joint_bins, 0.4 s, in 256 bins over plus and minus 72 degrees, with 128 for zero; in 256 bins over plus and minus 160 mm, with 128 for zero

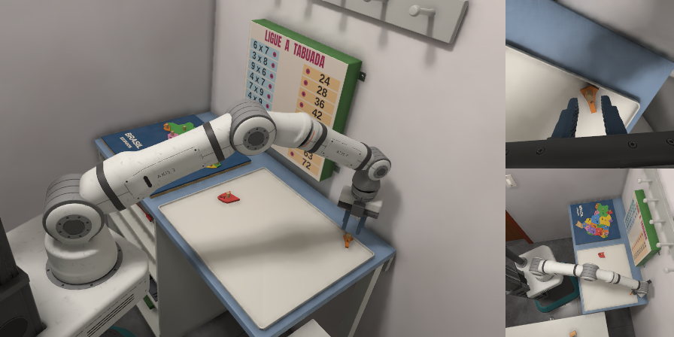R joints 39 60 57 0 64 -50, 617 -444 815, 0 0 -100, 20 -98 0, 30. Torso joints 430. Camera -298 -617 1580, 71 41 -57, 56 -82 10

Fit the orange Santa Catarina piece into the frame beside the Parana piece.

128 131 129 128 125 129 0 128
